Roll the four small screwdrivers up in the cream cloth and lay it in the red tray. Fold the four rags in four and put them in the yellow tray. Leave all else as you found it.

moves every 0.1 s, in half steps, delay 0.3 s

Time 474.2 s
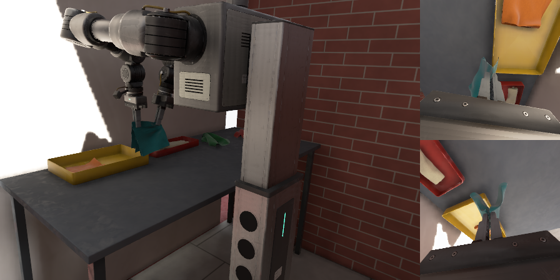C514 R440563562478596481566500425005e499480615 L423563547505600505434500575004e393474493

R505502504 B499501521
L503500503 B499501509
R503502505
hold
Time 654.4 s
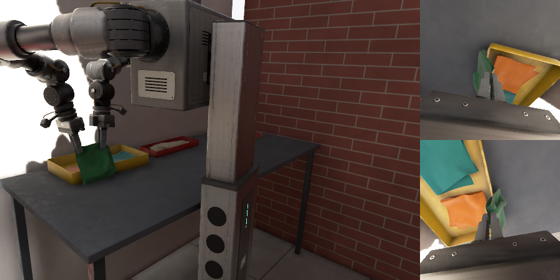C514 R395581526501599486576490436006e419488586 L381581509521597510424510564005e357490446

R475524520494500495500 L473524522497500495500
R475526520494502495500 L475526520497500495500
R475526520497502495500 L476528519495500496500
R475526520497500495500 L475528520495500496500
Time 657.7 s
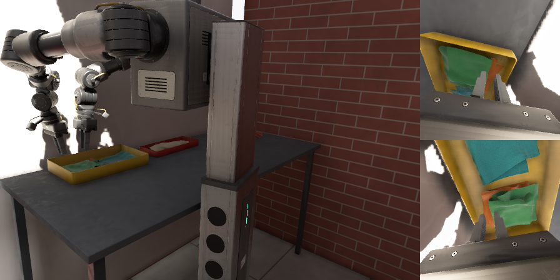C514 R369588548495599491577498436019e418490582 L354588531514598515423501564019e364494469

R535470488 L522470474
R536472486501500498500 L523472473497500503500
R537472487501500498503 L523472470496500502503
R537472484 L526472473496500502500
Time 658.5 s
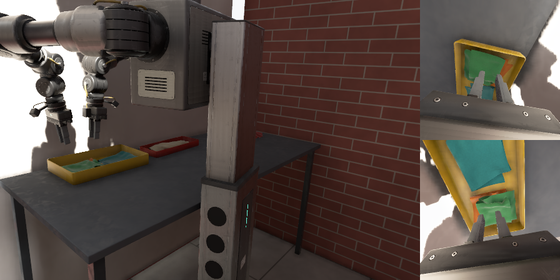C514 R383574543495600494577500436025e421479590 L364574519509599511423500564025e358483455

R535474488 L522474474497500503500
R528480489 L518482479497500503500e498476487
R517490493 L512488486
R507496498
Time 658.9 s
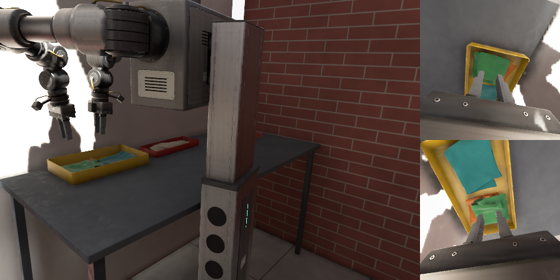C514 R390568540496600494577500436028e422474591 L368568514507599509423500564028e357480451

R502500501501500498500 L501500498498500499500
hold
hold
hold
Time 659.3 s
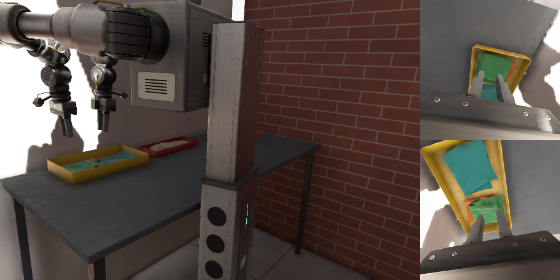C514 R392566539496600494577500436028e423473592 L370566512506599509423499564028e357477450

B499500502
B497500508
B494500518
B491500528
R500502494 B487500538
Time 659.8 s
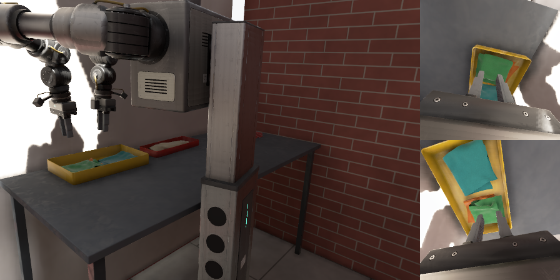C514 R392566539496600495577500436028e422473591 L370566512507599508423500564028e357477450

L501500496 B484499546
R501500496 B482499554
B480499561
L500502500 B477499568
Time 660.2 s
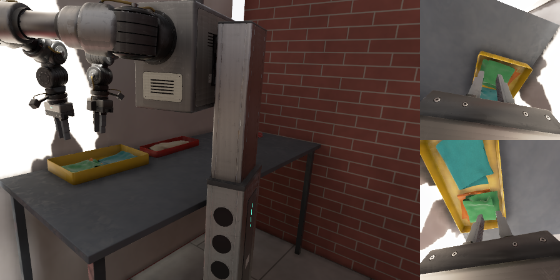C514 R391567530497600494581499442028e418473584 L371567502506599508419500558028e363477439

R501502498 L501502498 B475498573
B473498578
L503500497 B472498582
B471498583
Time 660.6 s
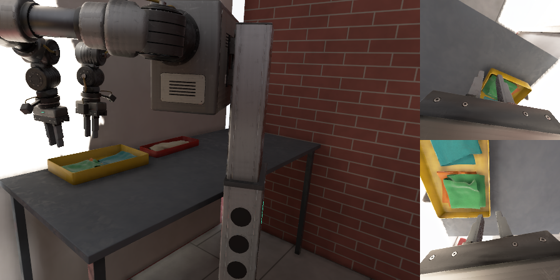C514 R392566509498600494590499457028e408473566 L377566477505599509410500543028e380477414

B471498584
B471498584
B472498584
B472497584
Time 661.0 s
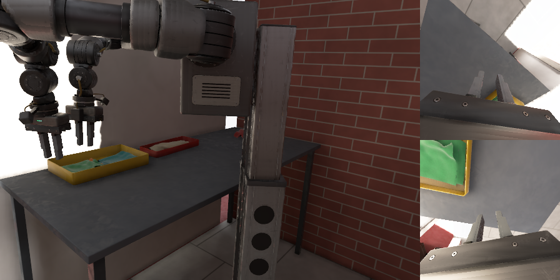C514 R399566480499600494598500479028e402473540 L392566446502599510402500521028e409477385

B473498580
B474498573
L500502503 B477498567
B479498563
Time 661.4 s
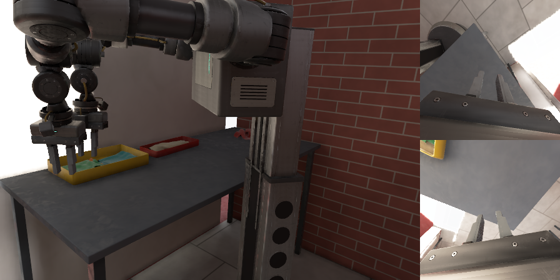C514 R415567451501600494600500506028e402473506 L417566416499599511400500494028e455477360

B481498555
B483499548
L499502502 B487499537
B490499529
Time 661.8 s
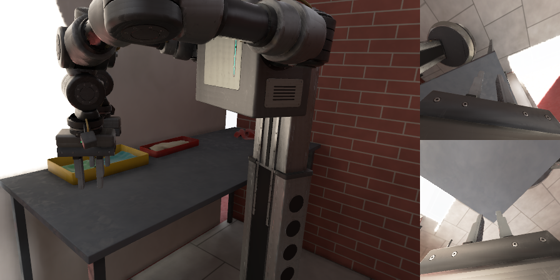C514 R429566435502600494597500523028e405473490 L437566401497599510403500477028e479477353

R496502505 B493499521
B497499512
L497502503 B496499504
B488499501
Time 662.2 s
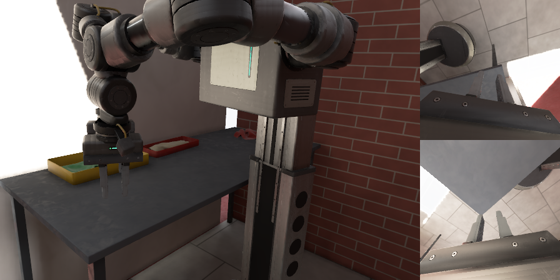C514 R440566426502600494594500534028e410473478 L452566393496599510406500466028e499477351

B476499500
L506498502 B464499498
B453500496
B444500495
